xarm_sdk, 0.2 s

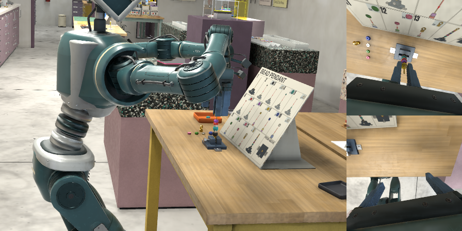R 297 -301 1054, 0 -1 -100, 0 -100 1, 110. L 447 -51 975, -1 0 -100, -22 -98 0, 15. Base. Camera -439 -1637 1383, 40 89 -23, 92 -40 6
right.set_servo_cartesian([297.3, -300.6, 1054.3, 179.6, 0.3, 0.0])
right.set_gripper_position(850)
left.set_servo_cartesian([447.1, -51.3, 975.0, 179.9, 0.3, -12.5])
left.set_gripper_position(117)
base.move(0.0, 0.0, 0.0)

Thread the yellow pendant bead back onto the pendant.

right.set_servo_cartesian([297.3, -300.7, 1054.3, 179.6, 0.3, 0.0])
left.set_servo_cartesian([447.0, -51.3, 963.4, 179.9, 0.3, -12.5])
left.set_gripper_position(80)
base.move(0.0, -0.1, 0.0)
